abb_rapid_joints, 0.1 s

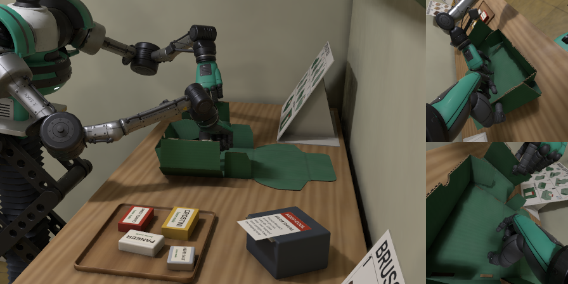R joints 50 19 -36 79 62 -78 -49, 562 -54 18, 8 -3 -100, 20 98 -1, 34, tips 13 14 123, 16 83 124, 6 44 74, -10 40 66, -21 39 60. L joints 62 36 -46 98 72 -89 -40, 517 120 114, 15 24 -96, -13 97 23, 14, tips 17 -25 107, 19 -62 105, 6 -46 69, -10 -42 59, -22 -41 53. Torso joints 269. Base. Camera 770 -1414 533, -14 94 -32, 99 16 2
T_ROB_R: MoveAbsJ [49.9,18.9,-36.0,78.7,62.4,-78.4,-48.8], vmax, fine, tool0;
T_ROB_R: g_MoveTo 34.1;
T_ROB_R: Set_thumb [13.4,14.1,123.2];
T_ROB_R: Set_index [16.1,82.8,124.5];
T_ROB_R: Set_middle [6.4,43.6,74.4];
T_ROB_R: Set_ring [-9.7,40.5,65.7];
T_ROB_R: Set_little [-21.3,39.0,59.7];
T_ROB_L: MoveAbsJ [61.9,36.1,-46.0,97.9,71.6,-88.9,-39.6], vmax, fine, tool0;
T_ROB_L: g_MoveTo 13.8;
T_ROB_L: Set_thumb [17.1,-25.4,106.9];
T_ROB_L: Set_index [19.3,-62.3,105.4];
T_ROB_L: Set_middle [6.1,-46.1,69.2];
T_ROB_L: Set_ring [-10.4,-41.5,58.5];
T_ROB_L: Set_little [-21.9,-40.5,53.0];
Set_torso [268.9];
Set_base [0.0,0.0,0.0];

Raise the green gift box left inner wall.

T_ROB_R: MoveAbsJ [48.8,20.3,-38.8,92.0,55.6,-81.2,-36.9], vmax, fine, tool0;
T_ROB_R: g_MoveTo 36.1;
T_ROB_R: Set_thumb [14.3,8.7,123.2];
T_ROB_R: Set_index [16.3,82.0,124.6];
T_ROB_R: Set_middle [6.4,43.7,74.5];
T_ROB_R: Set_ring [-9.7,40.5,65.8];
T_ROB_R: Set_little [-20.7,39.1,59.6];
T_ROB_L: MoveAbsJ [59.0,39.5,-37.5,99.7,80.4,-85.3,-41.6], vmax, fine, tool0;
T_ROB_L: g_MoveTo 18.3;
T_ROB_L: Set_thumb [16.1,-22.1,106.5];
T_ROB_L: Set_index [16.8,-68.3,107.4];
T_ROB_L: Set_middle [6.1,-44.3,73.0];
T_ROB_L: Set_ring [-10.4,-41.1,60.5];
T_ROB_L: Set_little [-21.0,-38.7,56.8];
Set_base [0.3,0.0,0.0];
